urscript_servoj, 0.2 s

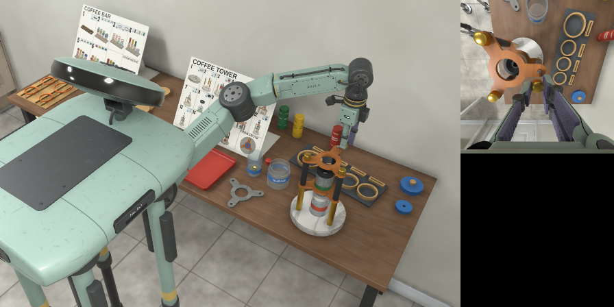R joints 9 116 86 53 -109 -107 23, 708 -386 308, 1 -1 -100, 100 1 1, 20. Torso joints 607. Base. Camera -449 -700 1253, 63 41 -66, 55 -83 2
servoj([0.1625, 2.0183, 1.5084, 0.9283, -1.9024, -1.8708, 0.4084])
rq_move(213)
set_torso([0.607])
set_base([0.000, 0.000, 0.0000])

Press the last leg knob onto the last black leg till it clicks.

servoj([0.1163, 2.0271, 1.4966, 0.9570, -1.9154, -1.8811, 0.4202])
rq_move(236)
set_torso([0.606])
